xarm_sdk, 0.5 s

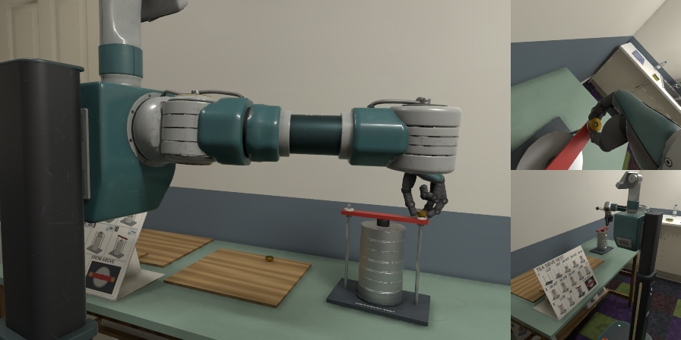R 543 -448 246, 1 1 -100, 40 -92 -1, 16, tips 8 29 123, 24 57 124, 7 64 125, -10 40 63, -21 39 57. Base. Camera -369 -552 416, 84 53 -10, 53 -85 2
arm.set_servo_cartesian([543.4, -448.3, 246.0, -179.5, -0.9, 23.7])
arm.set_gripper_position(145)
arm.move_thumb(8.0, 29.1, 123.0)
arm.move_index(24.0, 57.0, 124.3)
arm.move_middle(6.6, 63.9, 125.1)
arm.move_ring(-9.6, 40.2, 62.5)
arm.move_little(-20.7, 39.1, 56.6)
base.move(0.0, 0.0, 0.0)

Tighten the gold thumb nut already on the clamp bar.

arm.set_servo_cartesian([541.4, -450.9, 244.4, -179.3, -0.3, -2.4])
arm.set_gripper_position(0)
arm.move_thumb(21.5, 62.1, 110.1)
arm.move_index(21.1, 43.2, 119.3)
arm.move_middle(4.7, 41.1, 114.4)
arm.move_ring(-9.5, 40.2, 57.6)
arm.move_little(-20.6, 40.0, 52.8)
base.move(0.2, -0.3, -0.1)
